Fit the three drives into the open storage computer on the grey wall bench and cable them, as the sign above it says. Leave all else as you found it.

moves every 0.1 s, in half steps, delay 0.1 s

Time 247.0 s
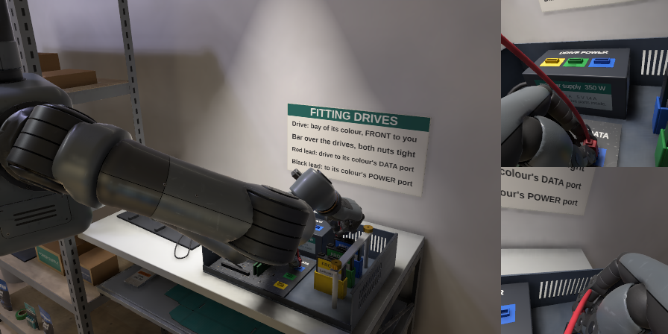C520 R553627480494592538595494529000t516544621i525559626m506545621r486543556e507564371 L527651480544590499497500400000t517456622i525440627m506459619r486457556e421594486

R502496504 L502496507
R500494503 L500494506
hold
Ri498471486m500486491
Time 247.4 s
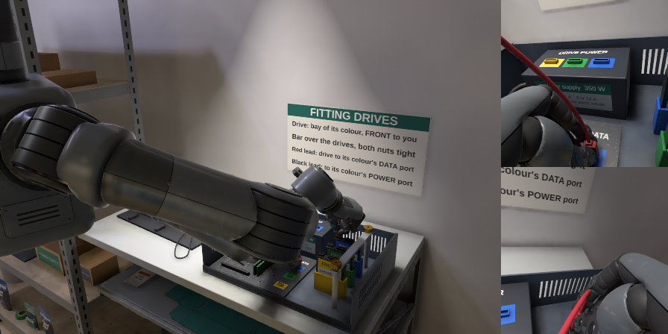C520 R553627481493593537596496529000t516544621i525559626m506545621r486543556e507563371 L527650481543590498497499400000t517456622i525441627m506459619r486457556e421594486

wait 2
R500498500t507534480i498473488m500488492 L500498503t504476489i498520493m500505497
R500500500t504519491i499483493m500498498r500499503 L500500503t501496498i500504499m500501499
Rt501497500i500498497m500512502r500498508 Lt500501500i500499500m500499500
R503498500t501486502i501505498m500519503r500499507 L498498506t500501500i500499500m500498500
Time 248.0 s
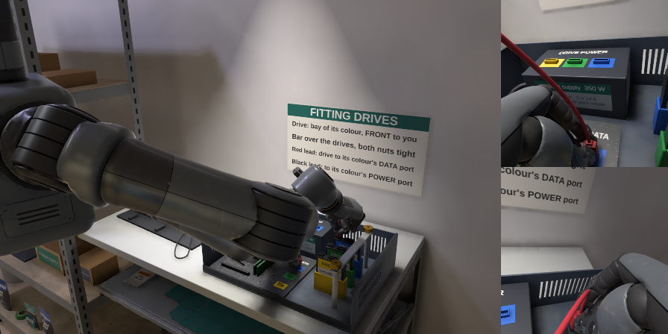C520 R553627481493593537595496529000t516543622i525559626m506545621r486542557e507563371 L527650481543590498498499400000t517457622i525440627m506459619r486457556e421594486

R510484495t500484502i501505498r500499506 L491486511t499501500i500499500m500497500
R516468487500498500500t500485502i500505499m500514503r500499504 L481470518502502501500t499502499i500498499m500497500
R519456482496492499500t500494501i500502500m500505501e513458488 L471458525503506505500t499507500i501494498m500488503r500501503
R516444485491486498500t500499500m500501500 L465452528504512511500t499512501m500482505r500502506
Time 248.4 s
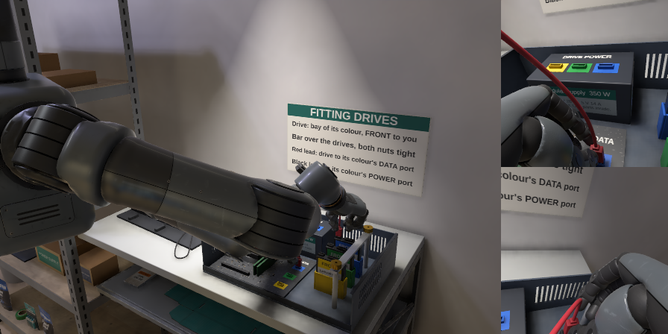C520 R556624479493593537595496530019t517529623i525565624m506564624r487540565e508561370 L525647483542591498497499400000t518459622i525438627m506457618r486457556e419595489

R513434488487478497500t500502500i500499501m500499500 L462454528504520517500t498511502i500497499m500482505r500503507e473494553
R509432489484472497500 L462458528506524521500i500500499m500489503r500502506e474488554
R508430491483470496500 L464458530507526522500i500502499m500495501r500501505
R505430491483470496500t500501500 L464458530507526522500t500501500r500500503
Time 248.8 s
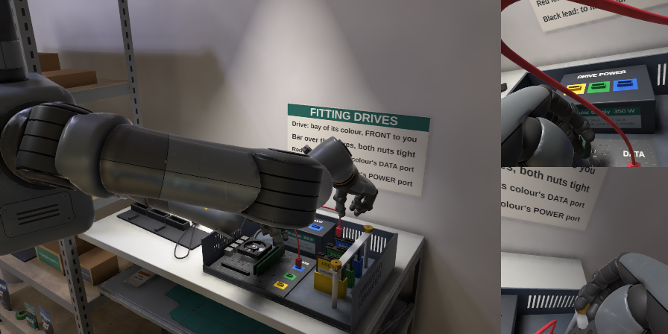C520 R558610476490596528589497545020t517528624i525565625m506565624r487540567e511548368 L517638489532595497484502401017t517470623i525433625m506438624r487460563e413594500

R505430491483470496500 L462460528507526522500i500501500m500499501
R504434493485472495500 L462460528507526522500
R504446493487476497500 L462458528507526522500m500499500
R502462494491482498500 L464458527507526522500
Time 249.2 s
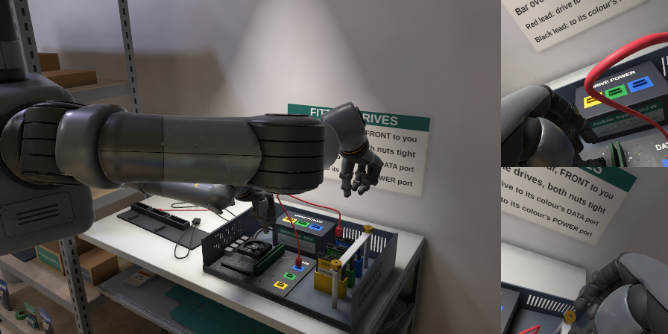C520 R559596474489598514578500563019t517529624i525564625m506564624r487540567e512537368 L508629495516599498464504407019t517470623i525435625m506436625r487460566e408591509

R501478498496490499500 L466460527507526522500e485472542
R501494498 L466464527506524521500
L472470521506520518500
L480476514505514512500
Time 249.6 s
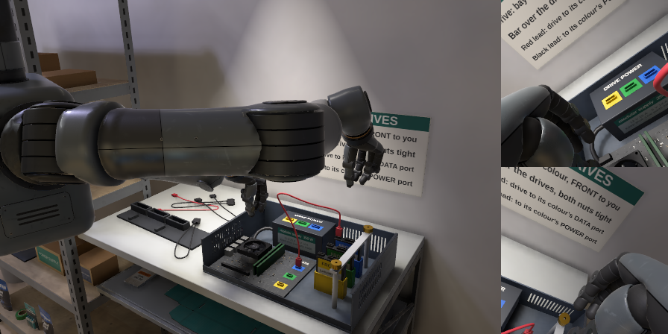C520 R560590473489599509572502570019t517529624i525564625m506564624r487540567e512535369 L500620501500600502447501416019t517470623i525435625m506435624r487460566e405586518

L491486508502508507500
hold
hold
hold
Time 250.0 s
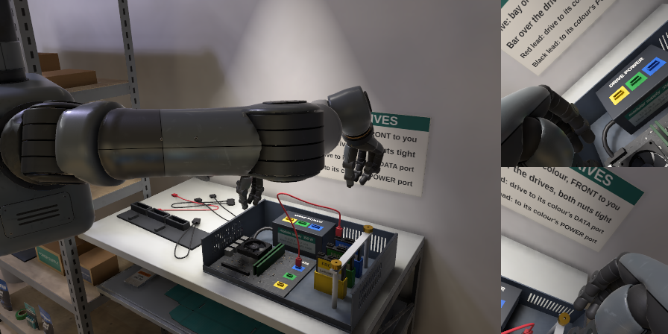C520 R560590473489599509572502569019t517529624i525564625m506564624r487540567e512535369 L497617503494600504441500420019t517470623i525435625m506435624r487460566e404584520

Le496512489
L498500499e493536468
Le492554448
Le494556439
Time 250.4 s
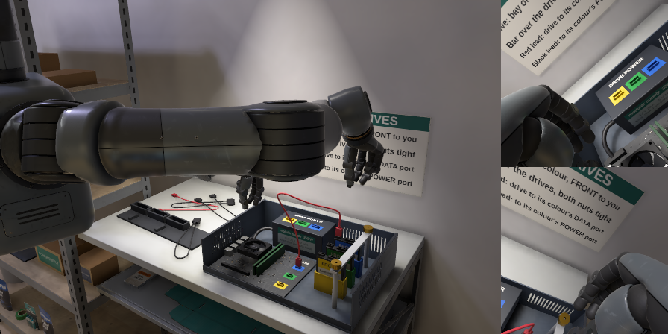C520 R560591473489599509572502569019t517529624i525564625m506564624r487540567e512535369 L497617503494600504441500419019t517470623i525435625m506435624r487460566e403587517

Le495552435
Le497544436
L499502502
Le499508486
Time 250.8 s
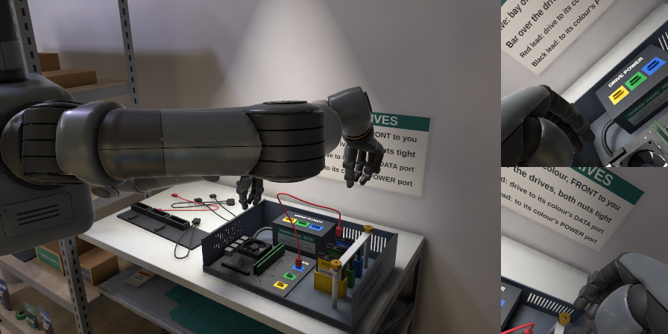C520 R560591473489599509572502569019t517529624i525564625m506564624r487540567e512535369 L497617503494600504441499419019t517470623i525435625m506435624r487460566e402598504

hold
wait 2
Lt500501500i500499500
Lt500507502i501492502m500505497
Lt500520503i502478503m500517483
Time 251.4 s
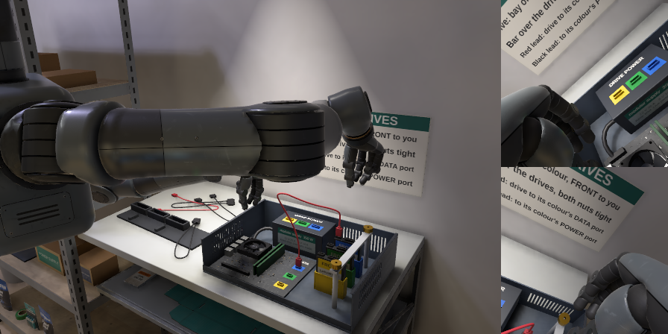C520 R560591473489599509572502569019t517529624i525564625m506564624r487540567e512535369 L497617504494600504441500419019t517471623i525435625m506435624r487460566e402599502

Lt500533500i503467500m500521466
Lt500535497i503469497m500514459
Lm500504473
Lm500501487
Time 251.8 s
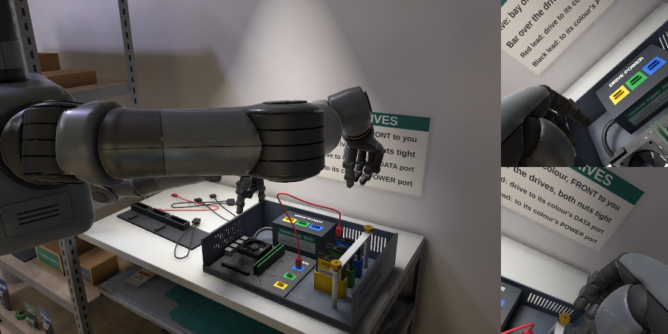C520 R560591473489599509572502569019t517529624i525564625m506564624r487540567e512535369 L497617504494600504441500419054t517500625i528403626m506457591r487460566e402599502

Lm500501494
Lm500500495
Li500499500
hold
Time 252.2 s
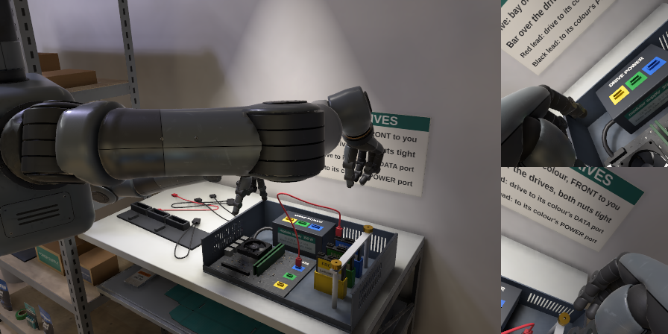C520 R560591473489599509572502569019t517529624i525564625m506564624r487540567e512535369 L497617504494600504441500419070t516512622i529395624m506457576r487460566e402599502

L499498510500504500500t500490501i499504501
L500494540498514499500t500489502i499509501
L500488571498524499500t500488501i499511500
L497484590498530499500t500490497i499509499
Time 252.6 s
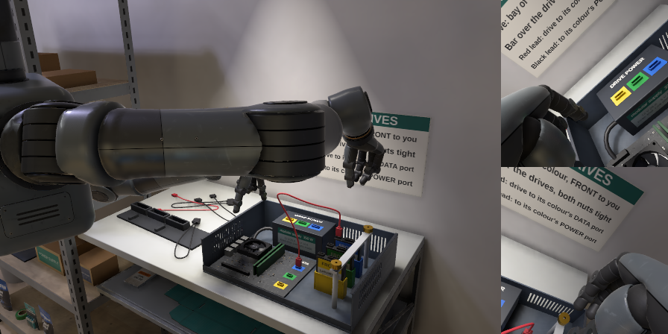C520 R560591473489599509572502569019t517529624i525564625m506564624r487540567e512535369 L497617507495600504437500422060t517505623i528401626m506456575r487460566e400599504

L497484598497532497500t500489491i499509494
L499490599497534497500t500487485i499511487
L500498601497534497500t500489487i499512485
L500508601497534497500t500490492i499510489
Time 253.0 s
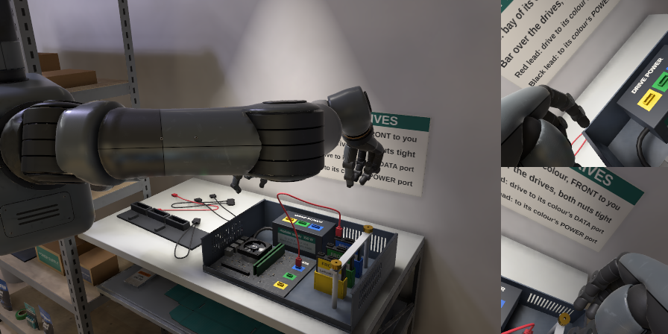C520 R560591473489599509572502569019t517529624i525564625m506564624r487540567e512535369 L497614527496600503421499439038t517490616i527416620m506456575r487460566e394594514

L499518599497534497500t500490497i499510495
L497530595497532497500t500490499i499510499
L497540592498530499500t501489500i499512500
L498548588498530499500i499507500
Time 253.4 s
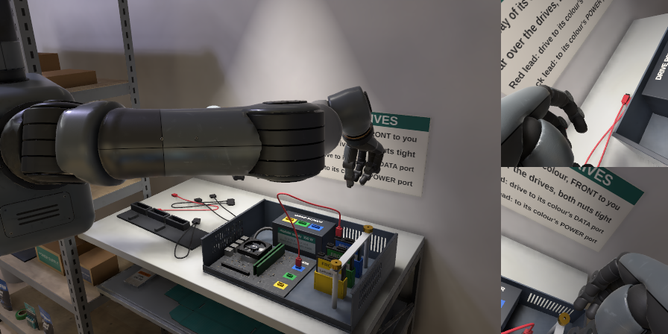C520 R560591473489599509572502569019t517529624i525564625m506564624r487540567e512535369 L497618549498600501408499461019t517478608i526429609m506456575r487460566e390588521

L500554582498528496500t500495500i499505500
L500562579500526497500t500499499i500501499
L499570568498524499500t500499497i499509496m500500498r500500499
L500580552498518499500t500503500i500502500m500499500r500500501
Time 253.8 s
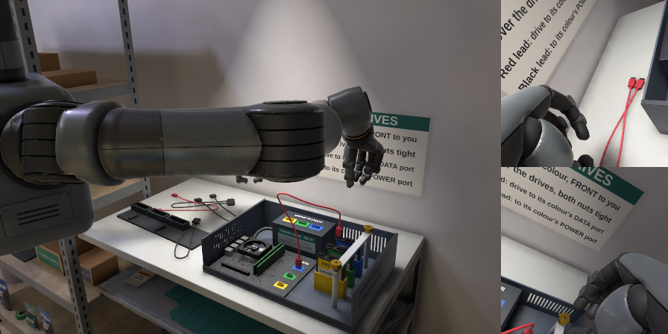C520 R560591473489599509572502569019t517529624i525564625m506564624r487540567e512535369 L498629567499600501402500481007t517470608i525437609m506456575r487460566e394583525

L498582533500512500500t500501500m500500501
L500570513t501490497i499507497m500500499r500500499
L500550503t500497501i500499501m500501500r500499500
L500524500t500499501r500499500
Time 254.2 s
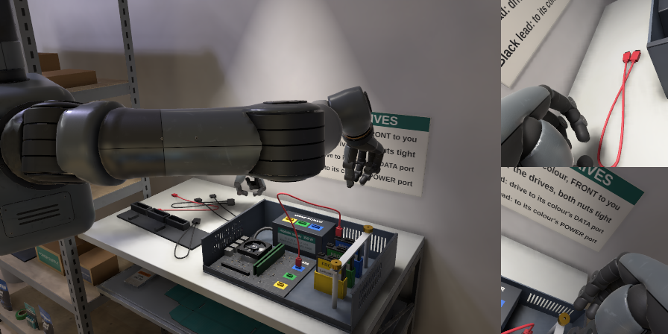C520 R560591473489599509572502569019t517529624i525564625m506564624r487540567e512535369 L498646575500600499400500491004t518469607i525441608m506456575r487460567e404580523

Lm500500501r500500501
hold
Li500499500
hold
L498502499
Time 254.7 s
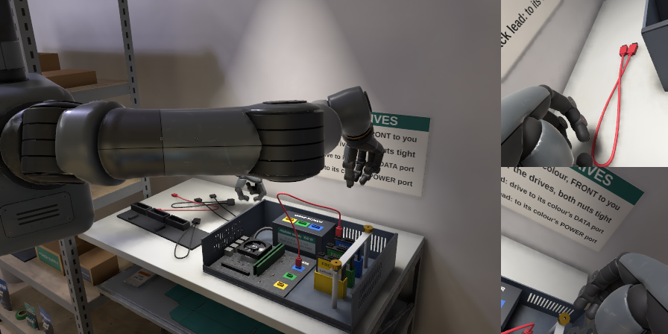C520 R560591473489599509572502569019t517529624i525564625m506564624r487540567e512535369 L498649575500600500400500491004t518468608i525439609m506456575r487460567e405580522

L494516500500492500500
L492536503500480500500
L490544502500480500500
L494540500501486498500
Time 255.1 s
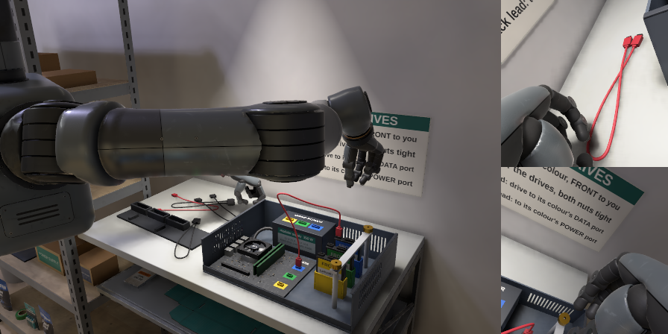C520 R560591473489599509572502569019t517529624i525564625m506564624r487540567e512535369 L496654576500600500402500482004t517468608i525439609m506456575r487460567e405582521

L497530500501492498500
L498524499
L501514498
hold
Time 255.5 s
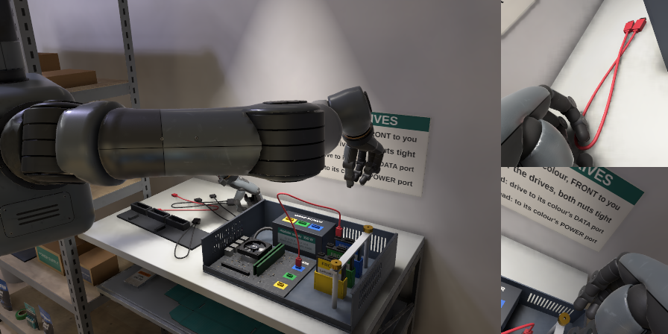C520 R560591473489599509572502569019t517529624i525564625m506564624r487540567e512535369 L496660576500600500403500477004t518468607i525439609m506456575r487460567e406584519

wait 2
L499506502
L499510502
Lt499501501i500499501
hold
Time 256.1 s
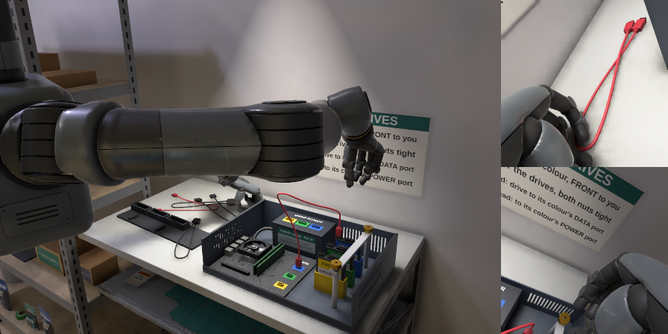C520 R560590473489599509572502569019t517529624i525564625m506564624r487540567e512535369 L496660576501600500403501477004t518468607i525439608m506456575r487460567e407583519

hold
Rt500497500i500504500m500504500 Lt500496501i500504501
hold
Rt500497500 Li500505500
Lt500497500i500505500
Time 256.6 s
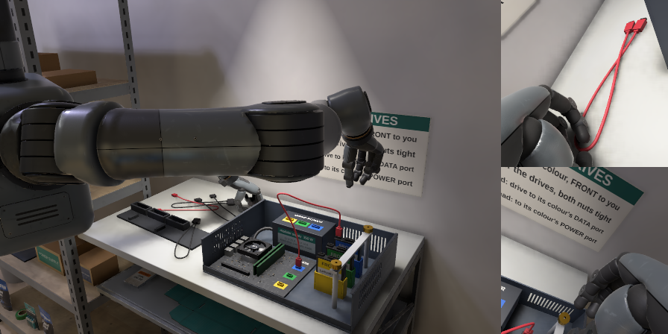C520 R560590473489599509572502569023t517527624i525567625m506567624r487540567e512535369 L496660576501600500403501477000t518466607i525442609m506456575r487460567e408583519

Li500505500
Lt500498501i500504501
Lt500498501i500503501
Lt500497501i500504500
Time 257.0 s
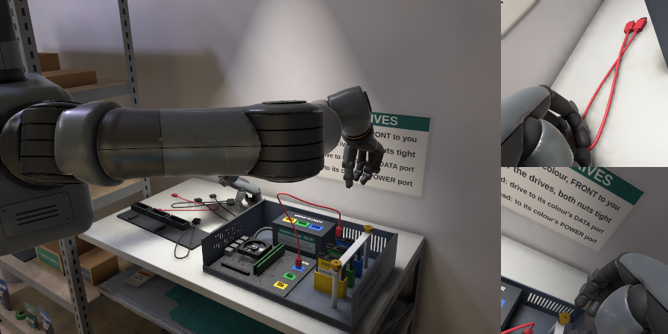C520 R560590473489599509572502569026t517526624i525568625m506568624r487540567e512535369 L496660576501600500403501477000t518463607i524448608m506456575r487460567e408583519

L496510499i500504499
Lt500496500i500504499
Lt500499499i500502499r500500499
Lt500496498i499504497m500500497r500500497
